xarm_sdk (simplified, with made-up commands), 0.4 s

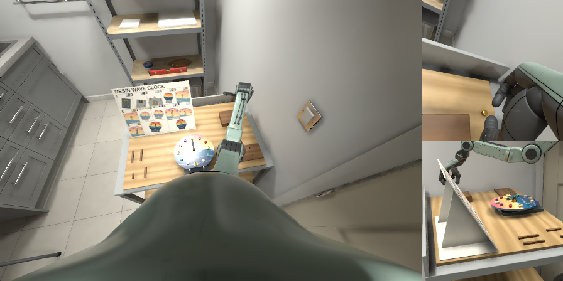R 807 -222 80, -1 0 -100, 92 -40 -1, 9, tips 22 36 129, 24 76 131, 8 52 89, -13 49 80. Base. Camera 99 -3 788, 53 -2 -85, -4 -100 0
arm.set_servo_cartesian([806.7, -221.9, 80.2, -179.3, 0.1, 66.6])
arm.set_gripper_position(63)
arm.move_thumb(22.4, 36.4, 128.8)
arm.move_index(23.6, 76.2, 130.8)
arm.move_middle(7.6, 52.0, 89.3)
arm.move_ring(-13.4, 48.6, 79.9)
base.move(0.0, 0.0, 0.0)

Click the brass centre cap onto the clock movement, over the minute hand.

arm.set_servo_cartesian([832.2, -244.9, 44.0, -180.1, -0.3, 70.0])
arm.move_thumb(22.4, 36.2, 128.8)
arm.move_index(23.9, 76.0, 130.6)
arm.move_middle(7.5, 52.2, 89.3)
arm.move_ring(-13.5, 48.6, 79.3)
base.move(-0.1, 0.0, 0.0)
